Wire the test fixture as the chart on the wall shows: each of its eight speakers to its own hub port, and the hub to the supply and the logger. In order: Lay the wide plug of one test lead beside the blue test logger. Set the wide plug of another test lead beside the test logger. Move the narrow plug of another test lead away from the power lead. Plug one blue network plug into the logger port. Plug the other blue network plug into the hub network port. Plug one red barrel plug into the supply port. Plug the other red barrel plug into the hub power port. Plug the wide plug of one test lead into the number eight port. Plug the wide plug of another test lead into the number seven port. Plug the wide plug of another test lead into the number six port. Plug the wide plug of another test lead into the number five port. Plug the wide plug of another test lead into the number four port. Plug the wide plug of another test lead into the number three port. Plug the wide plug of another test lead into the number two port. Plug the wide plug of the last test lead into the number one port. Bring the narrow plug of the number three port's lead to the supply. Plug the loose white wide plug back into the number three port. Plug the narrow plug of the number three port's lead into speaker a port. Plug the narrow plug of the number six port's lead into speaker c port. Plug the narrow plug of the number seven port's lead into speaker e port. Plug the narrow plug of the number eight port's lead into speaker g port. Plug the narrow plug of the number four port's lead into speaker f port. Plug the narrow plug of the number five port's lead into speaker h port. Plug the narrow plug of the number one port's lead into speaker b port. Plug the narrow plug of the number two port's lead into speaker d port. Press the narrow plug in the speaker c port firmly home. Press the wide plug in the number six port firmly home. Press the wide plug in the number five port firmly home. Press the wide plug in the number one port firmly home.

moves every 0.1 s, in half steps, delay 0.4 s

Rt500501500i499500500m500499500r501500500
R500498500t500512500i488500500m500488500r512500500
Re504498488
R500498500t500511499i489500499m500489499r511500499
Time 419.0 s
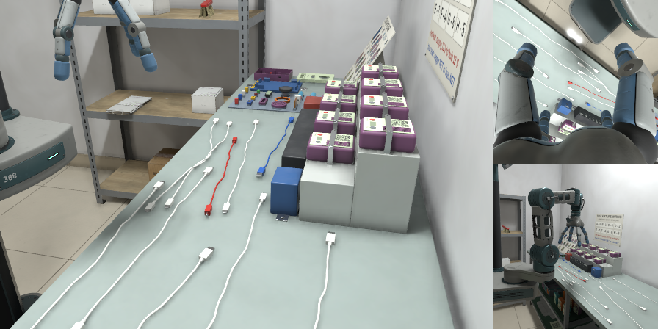C526 R441538434500600500540500592160t500407658i593500658m500593658r407500658e373482420

Rt500511499i490500499m500490499r510500499
Rt500512500i489500500m500489500r511500500
Rt500512500i488500500m500488500r512500500
Rt500513500i488500500m500488500r512500500
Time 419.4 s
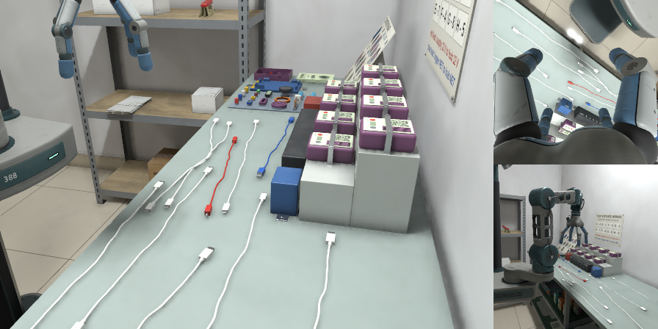C526 R441538433500600500540500592143t500419658i581500658m500581658r419500658e373482418

Rt500512500i488500500m500488500r512500500
Rt500512500i488500500m500488500r512500500 B500500496
Rt500512500i488500500m500488500r512500500 B500500490
Rt500512500i488500500m500488500r512500500 B500500482
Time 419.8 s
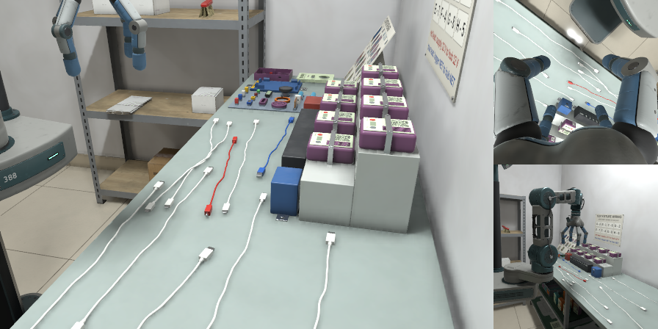C526 R441538434500600500540500592113t500435657i567500658m500567658r433500658e373482418

Rt500512500i488500500m500488500r512500500 B500500475
Rt500512500i488500500m500488500r512500500 B500500469
R498500499t500512500i488500500m500488500r512500500 B500500464
Rt500512500i487500500m500487500r513500500 B500500458
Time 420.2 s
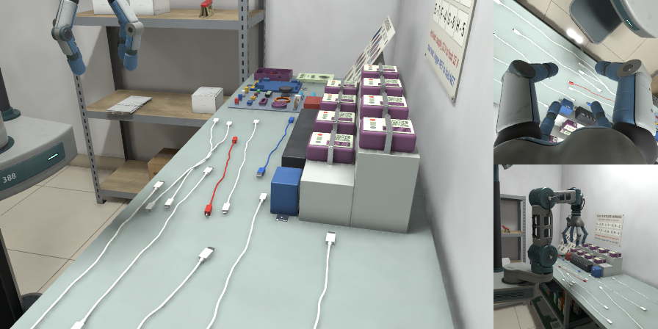C526 R440538431500600500542500591083t500451657i553500658m500553658r447500658e372482418

Rt500512500i487500500m500487500r513500500 B500500452
Rt500507500i487500500m500487500r513500500 B500500446
R501500498t500505500i489500500m500489500r511500500 B500500442
Rt500504500i494500500m500494500r506500500 B500500437
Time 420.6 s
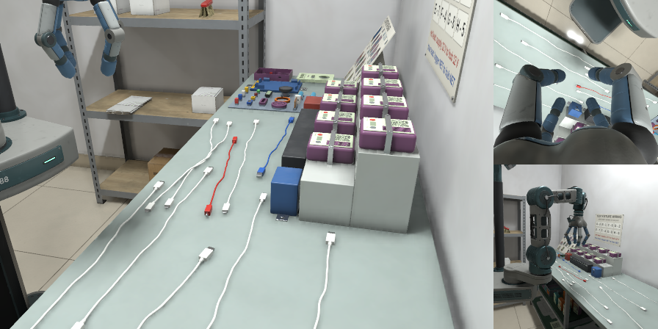C526 R436538421500600500552500585053t500467658i539500658m500539658r461500658e367482415

Rt500503499i496500498m500496498r504500498 B500500433
Rt500509496i488500494m500488494r512500494 B500500429
Rt500501500i499500500m500499500r501500500 B500500426
Rt500498502 B500500423
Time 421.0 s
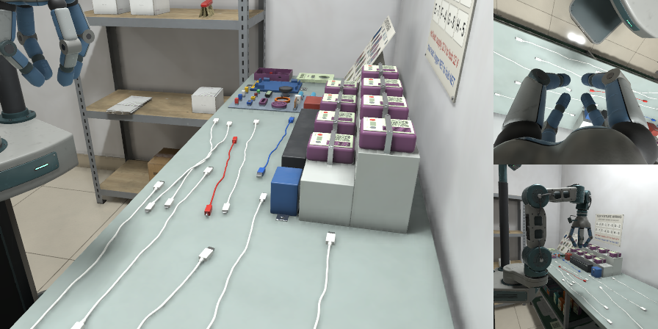C526 R429538407500600500564500577032t500475658i526500658m500526658r474500658e361482412

R498498499t500496502 B500500420
B500500418
B500500417
B500500416
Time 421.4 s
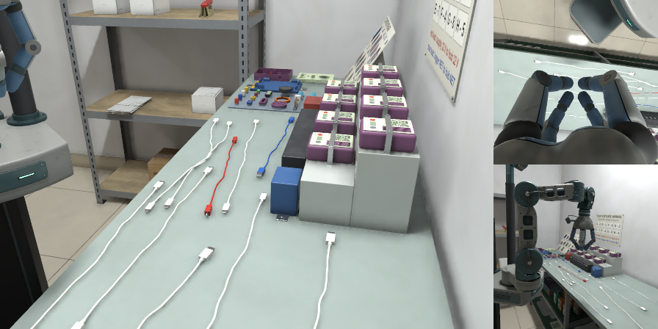C526 R413538388500600500581500558024t500479657i521500656m500521656r479500656e347482410

B500500416
B500500416
B500500417
B500500419
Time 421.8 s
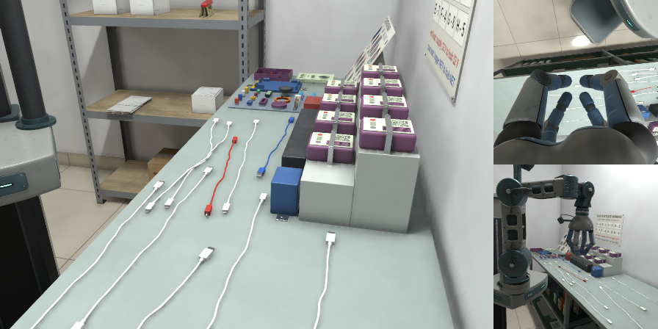C526 R394538375500600500592500539027t500477657i523500657m500523657r477500657e337482410

B500500421
B500500423
B500500426
B500500430
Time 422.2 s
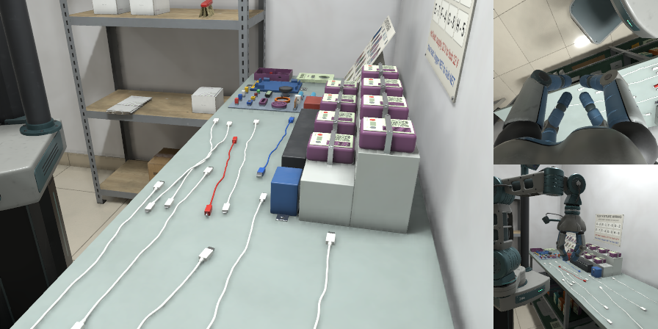C526 R371538365500600500599500514027t500477657i523500657m500523657r477500657e324482414

R502500501 B500500434
B500500438
B500500443
B500500449
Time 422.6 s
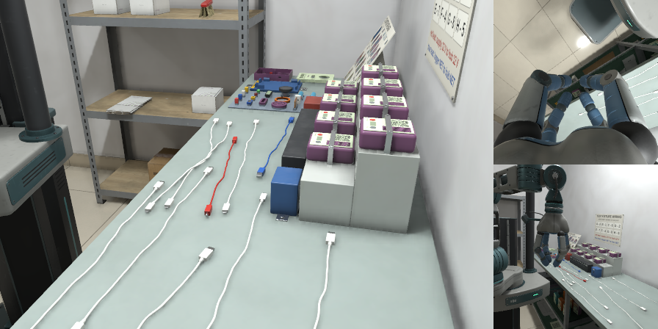C526 R347538361500600500600500491027t500477657i523500657m500523657r477500657e313482421

B500500455
B500500460
B500500466
B500500472
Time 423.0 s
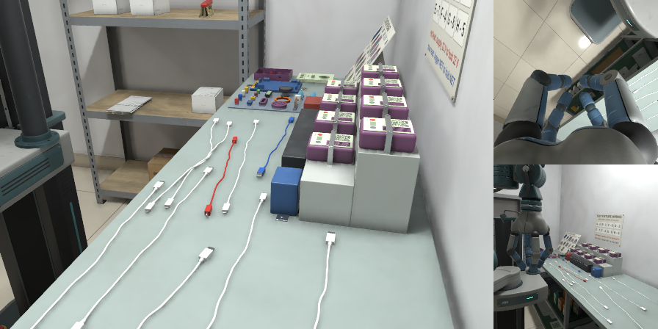C526 R327538363500600500596500471027t500477657i523500657m500523657r477500657e304482429

B500500479
B500500486
R503500499 B500500492
B503500498
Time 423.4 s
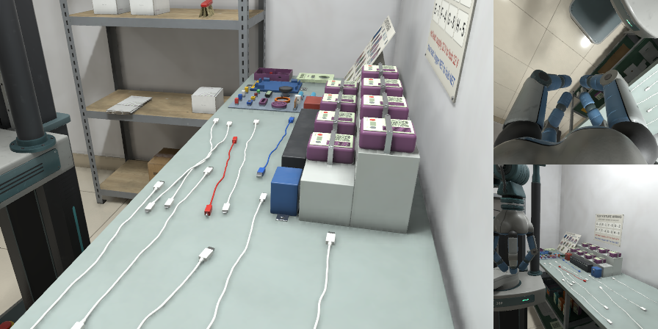C526 R317538365500600500592500462027t500477657i523500657m500523657r477500657e301482433

B513500500
B526500501
B540500501
B550500502
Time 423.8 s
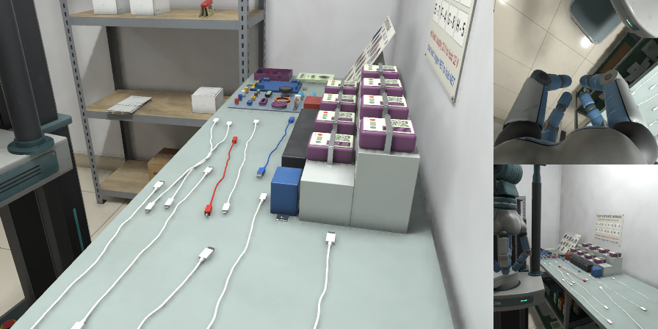C526 R314538366500600500591500458027t500477657i523500657m500523657r477500657e300482435

B556500502
B558500502
B555500501
B549500501
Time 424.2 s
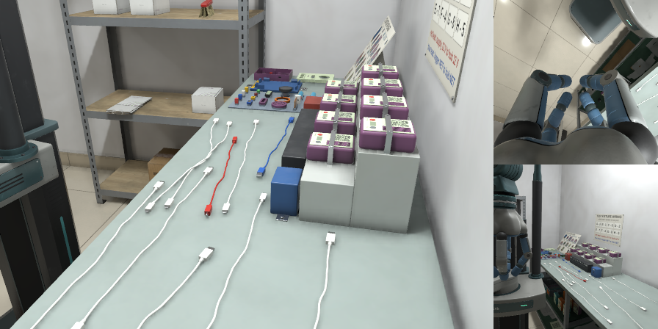C526 R308538354500600500591500458027t500477657i523500657m500523657r477500657e295482425

R501498503 B539500501
B526500501
B512500500
B503500502
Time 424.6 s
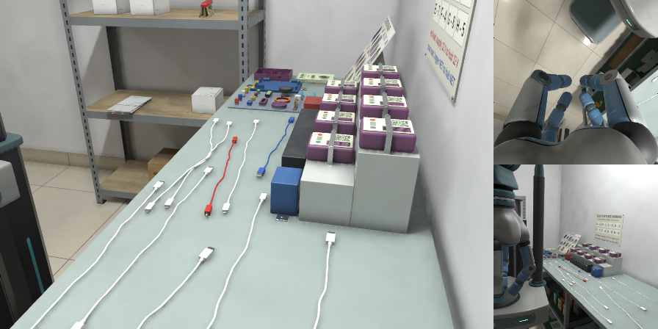C526 R297538329500600500591500459027t500477657i523500657m500523657r477500657e283482397

B501500508
B502500515
B504500522
B506500528
